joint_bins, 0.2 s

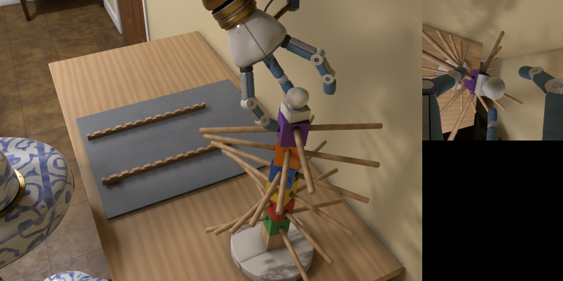R joints -4 17 -30 84 -7 45 86, 596 -260 419, 45 -44 -78, -33 -89 31, 93, tips 0 -54 147, 47 27 147, -48 27 146. Torso joints 573. Base. Camera 284 -680 807, 28 67 -68, 92 -38 0

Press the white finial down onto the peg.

128 128 128 128 128 128 128 170 128 128 128 128 128 128 128 128 128 128 128 128 128
